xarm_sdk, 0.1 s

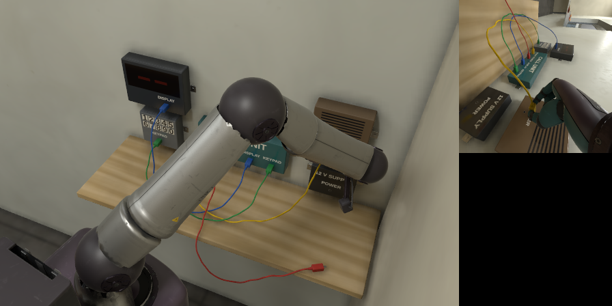R 633 -168 244, 82 10 -57, -17 98 -7, 5, tips 15 33 124, 15 61 125, 6 45 65, -10 42 57, -22 41 52. Base. Camera -195 -396 990, 63 39 -67, 53 -85 1
arm.set_servo_cartesian([632.6, -168.2, 244.1, -172.5, 55.1, -163.8])
arm.set_gripper_position(41)
arm.move_thumb(15.3, 33.2, 123.9)
arm.move_index(15.4, 61.0, 125.4)
arm.move_middle(6.2, 44.6, 64.6)
arm.move_ring(-9.8, 42.2, 57.2)
arm.move_little(-21.6, 41.3, 51.9)
base.move(0.0, 0.0, 0.0)

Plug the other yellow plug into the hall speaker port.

arm.set_servo_cartesian([634.4, -168.4, 233.2, -172.9, 54.1, -164.2])
arm.set_gripper_position(0)
arm.move_thumb(16.0, 40.0, 122.1)
arm.move_index(16.4, 53.7, 123.4)
arm.move_middle(6.1, 44.8, 64.9)
arm.move_ring(-10.0, 42.9, 56.4)
arm.move_little(-21.2, 41.4, 52.1)
